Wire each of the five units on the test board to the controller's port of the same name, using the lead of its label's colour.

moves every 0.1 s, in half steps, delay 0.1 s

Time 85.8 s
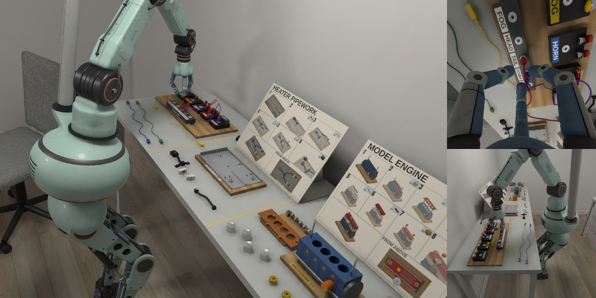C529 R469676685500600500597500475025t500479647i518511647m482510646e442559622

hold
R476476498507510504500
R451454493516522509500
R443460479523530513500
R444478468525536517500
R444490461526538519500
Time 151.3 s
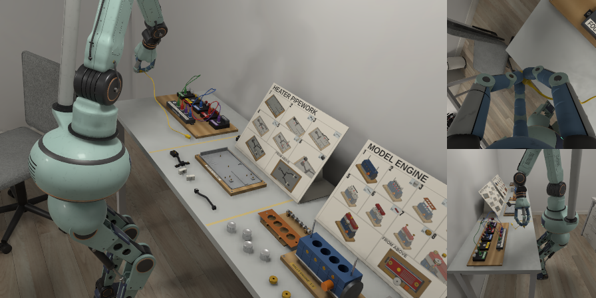C529 R421650683469587539558549435003t500495642i511504644m489503645e427541596

R507410495479482465500i480495488
R536424518479482463500t500503498m522496487
R561460542479482460500
R575496558477484459500m522497487
R580520566477486459500
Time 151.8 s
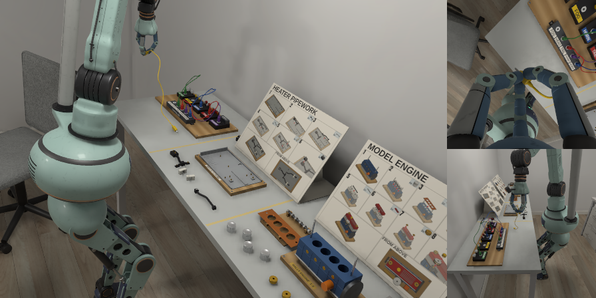C529 R430632686497598518580513441003t500495642i511505645m489503645e423539592

R579530568477486459500t500502499
R576536561479488460500
R575544558479488460500i479494488
R575550554478490462500
R574556551481490464500
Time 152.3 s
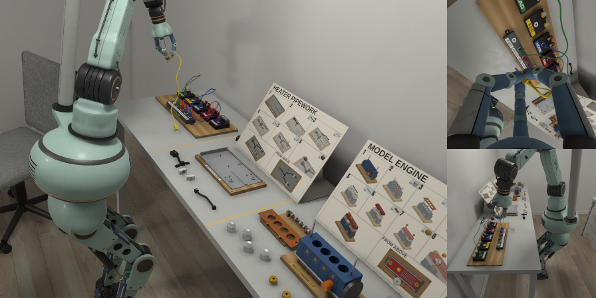C529 R454643704535594496582468453003t500495642i511505645m489503645e425555625

R573564546482492467500
R570570539483492470500t500501499i479494487m523497487
R563576535487494474500
R557584530489496480500t500501500
R545594523491496483500
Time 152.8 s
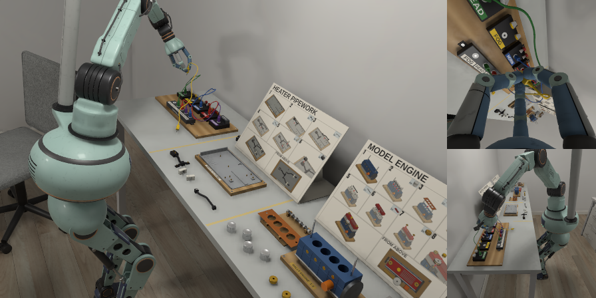C529 R473662714557581485573442465004t500494642i511505644m489503645e428576644

R531600515493496487500i479495488
R517592507
R509578500499498497500t500507496i482491490m519492489
R504544498
R501516498i482492489
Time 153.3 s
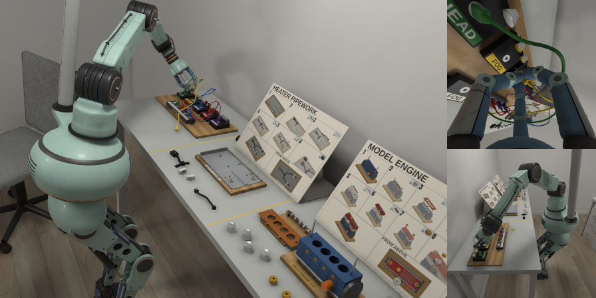C529 R478683716562577483570436468003t500495642i511504645m489502645e430590652

hold
hold
hold
hold
hold
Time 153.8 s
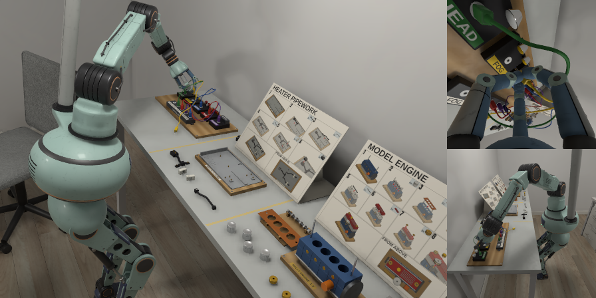C529 R478683716562577484570436468003t500495642i511504645m489502645e430590652

hold
hold
hold
hold
hold
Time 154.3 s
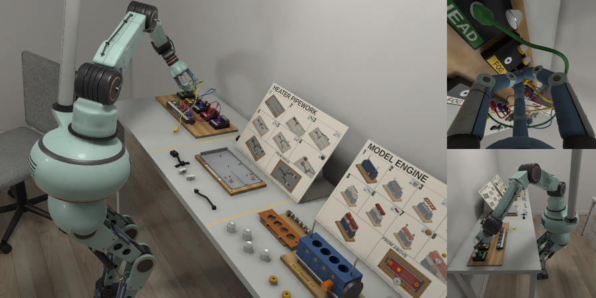C529 R478683716562577484570436468003t500495642i511504645m489502645e430590652

hold
R500512504496500502500
R499524506494500503500m520494488
R500524504
R500516500499500502500
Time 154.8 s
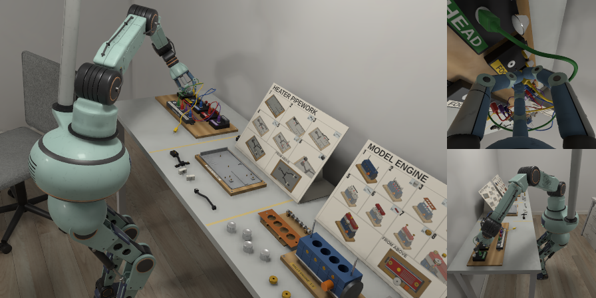C529 R478687717561577481571436470003t500495642i511504645m489502645e430594654

R499512497
R500510500
R499510502
R500510500
hold
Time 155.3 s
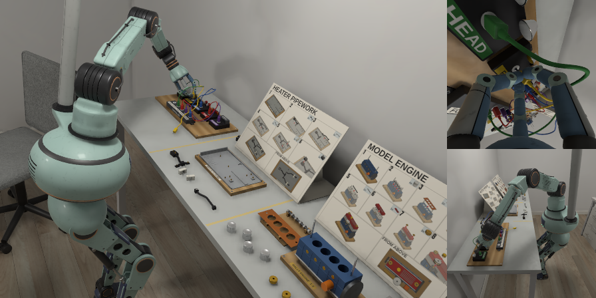C529 R478690717560577481571437470003t500495642i511504645m489502645e430596655

hold
hold
R500504500t500507496i481492488m521493487
R500508500
R500510500
R500508500t500505497i485494492m516494491
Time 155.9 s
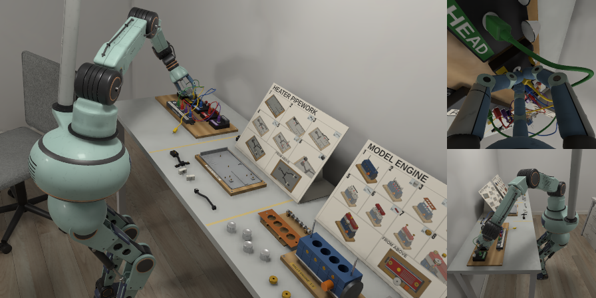C529 R478691716560577481571437470003t500495642i511504645m489502645e430597655

R500504500t500502499i495498497m506498497
R502500501t500499500i501500500m499500500
Rt500496500i503501500m497501500
R500500500t500495500i503502500m497502500
hold
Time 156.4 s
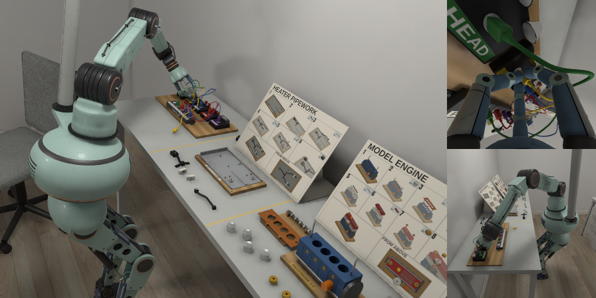C529 R478691717560577481571437470007t500494642i513504645m486503646e430597655

Rt500497501i501501500m498502500
Rt500495503i501502501m499503501
R500498500t500494503i501503501m499504501
R503490499501500507500t500494503
R504482498505500516500t500496502
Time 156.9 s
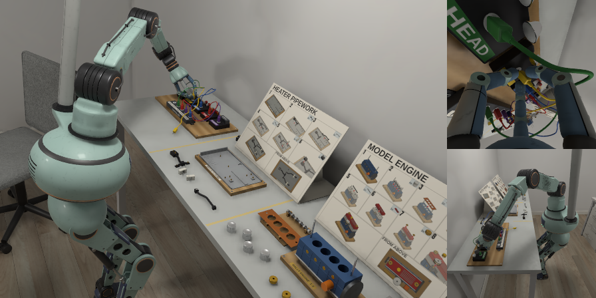C529 R478690716559579481573439470018t500484645i515508646m484508646e431596654

R506476497510500531500t500497501m500502500
R508476493513500546500
R509478496516500553500
R509482496517502555500t500505500i497498500m504498500
R508490498516502553500t500505500
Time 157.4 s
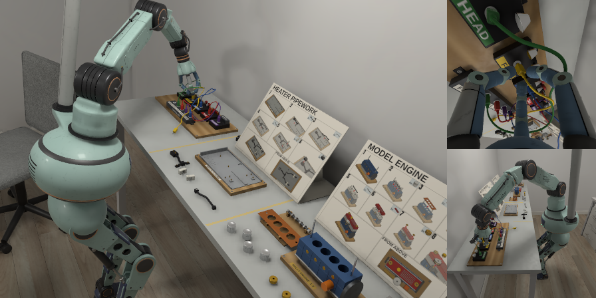C529 R479685716523597493590476464019t500482647i515508646m485509647e441586646

R507494499516500548500t500505500i496498500m504497500
R504498500511500529500t500505500i496498500m504497500
R503500499503500511500t500505500i496498500m504497500
Rt500505500i496498500m504498500
Rt500505500i496498500m505498500
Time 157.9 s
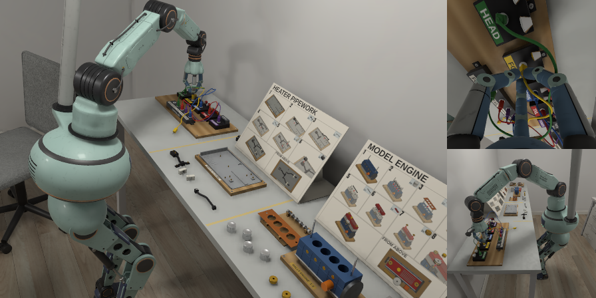C529 R480684716500600500593500463006t500490647i510505646m490505647e448586643

Rt500505500i496498500m505498500
R500502500t500505500i496498500m501500500
R500508500t500506499i495497499
R500514500t500506499i494497499
R500518500t500505497i494496496m508496496
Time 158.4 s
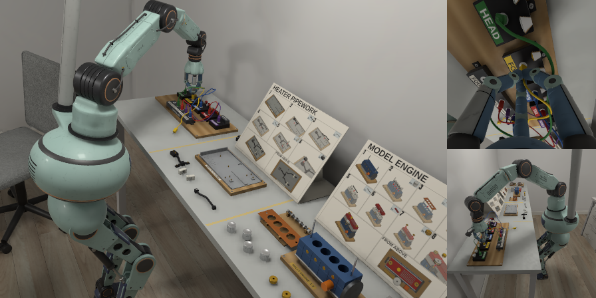C529 R480685716500600500593500463000t500496648i507504648m491505648e448586643

R500522500t500507496i491494495m511494495
R498524499t500507496i490494494m512493494
R498522499m511494495
R501524498i489495494m512494494
R501526498t500507496i488495494m513495494
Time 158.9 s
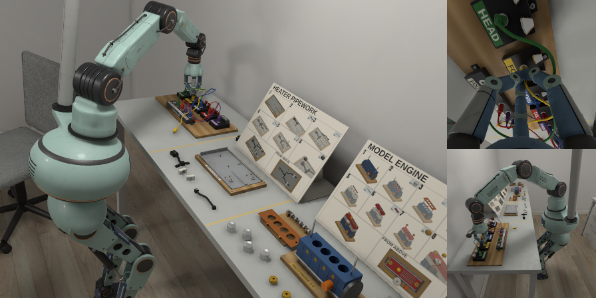C529 R479686716500600501593500463000t500497647i507503647m492502647e448587643

Rt500509495i487494493m514494493
R501526498i486494492m515494492
Rt500511494i485493491m516493491
Rt500513493i484493490m517493490
Ri483492490m518492490
R501514498t500514492i482491489m519492489
R501504498i481491489
R503504499t500508494i487494492m514494492
R503504499t500497498i497500497m503501497
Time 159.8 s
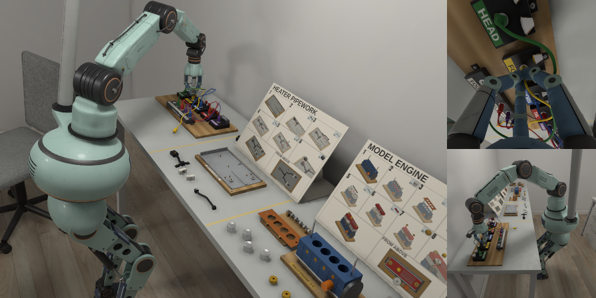C529 R479686716500600500593500463000t500496647i508503647m492502647e448587643

Rt500489500i504505499m496505499
Ri505506500m495506500
hold
Rt500497500
hold
